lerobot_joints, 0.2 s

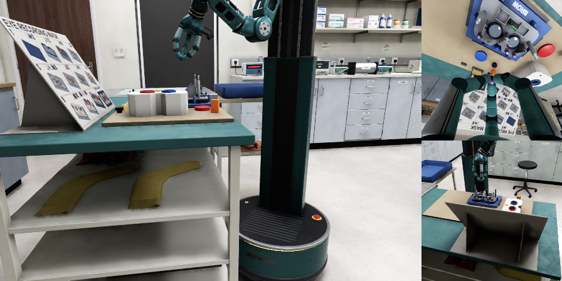R joints 33 16 109 -43 -113 -81, 395 -295 1053, 31 -25 -92, 81 58 11, 6, tips 0 -11 152, 10 6 152, -10 6 152. Torso joints 836. Base. Camera 1328 317 1014, -86 -45 -26, -46 89 -1
{"j1.pos": 33.0, "j2.pos": 15.7, "j3.pos": 109.3, "j4.pos": -42.9, "j5.pos": -113.0, "j6.pos": -81.0, "grip.pos": 4, "thumb_x.pos": 0.0, "thumb_y.pos": -11.3, "thumb_z.pos": 151.5, "index_x.pos": 10.3, "index_y.pos": 5.9, "index_z.pos": 151.6, "middle_x.pos": -9.6, "middle_y.pos": 5.5, "middle_z.pos": 151.8, "t1.pos": 835.9, "forward.pos": 0.0, "left.pos": 0.0, "turn_left.pos": 0.0}

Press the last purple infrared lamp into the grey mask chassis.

{"j1.pos": 36.5, "j2.pos": 14.7, "j3.pos": 109.4, "j4.pos": -39.8, "j5.pos": -113.6, "j6.pos": -75.1, "grip.pos": 0, "thumb_x.pos": 0.0, "thumb_y.pos": 1.5, "thumb_z.pos": 144.4, "index_x.pos": -6.9, "index_y.pos": -3.6, "index_z.pos": 140.6, "middle_x.pos": 7.5, "middle_y.pos": -3.9, "middle_z.pos": 140.7, "t1.pos": 835.9, "forward.pos": 0.0, "left.pos": 0.0, "turn_left.pos": 0.0}
